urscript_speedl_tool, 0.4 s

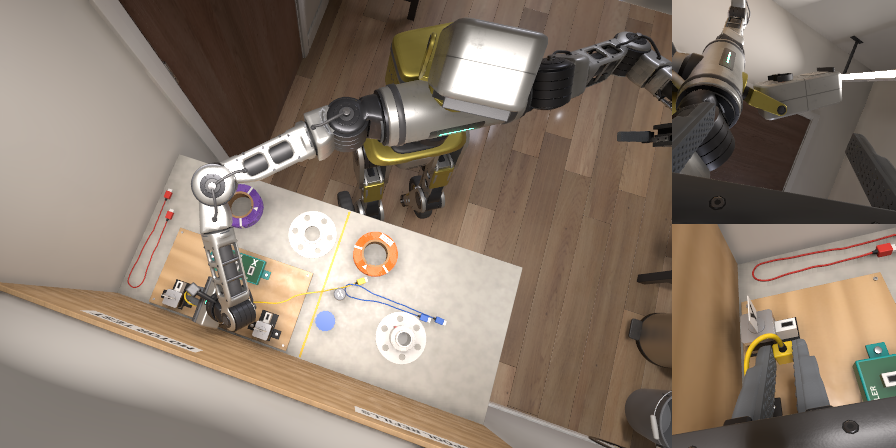R -369 1069 47, -72 65 24, 31 -1 95, 16. L 623 774 350, -97 -23 -10, 25 -93 -28, 110. Base. Camera 1187, -1 98 21, 100 1 0

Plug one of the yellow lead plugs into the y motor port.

speedl(in_tool([-0.021, -0.002, 0.021, 0.00, 0.01, 0.02]), a=5) # right
rq_move(255) # right
speedl(in_tool([0.000, 0.000, 0.000, 0.00, 0.00, 0.00]), a=5) # left
rq_move(0) # left
set_base([0.000, 0.000, 0.000])
